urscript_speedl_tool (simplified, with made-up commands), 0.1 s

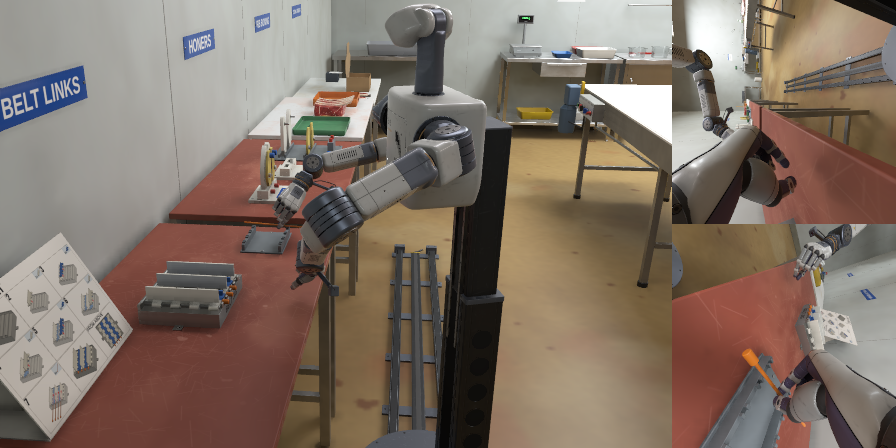R -184 773 2013, -55 83 7, -11 1 -99, 0, tips 15 39 125, 16 54 126, 7 44 69, -10 41 61, -22 40 55. L -105 798 1620, -57 73 38, -56 0 -83, 5, tips 15 -32 124, 15 -61 125, 6 -43 74, -10 -40 66, -21 -39 59. Base. Camera 848, 0 36 93, 100 0 0

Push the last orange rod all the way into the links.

right: speedl(in_tool([0.065, 0.214, -0.042, 0.00, 0.00, 0.00]), a=5)
right: rq_move(254)
right: set_thumb([0.000, 0.000, 0.000])
right: set_index([0.000, 0.000, 0.000])
right: set_middle([0.000, 0.000, 0.000])
right: set_ring([0.000, 0.000, 0.000])
right: set_little([0.000, 0.000, 0.000])
left: speedl(in_tool([0.107, -0.118, -0.099, 0.00, 0.00, 0.00]), a=5)
left: rq_move(242)
left: set_thumb([0.000, 0.000, 0.000])
left: set_index([0.000, 0.000, 0.000])
left: set_middle([0.000, 0.000, 0.000])
left: set_ring([0.000, 0.000, 0.000])
left: set_little([0.000, 0.000, 0.000])
set_base([0.000, 0.000, 0.00])
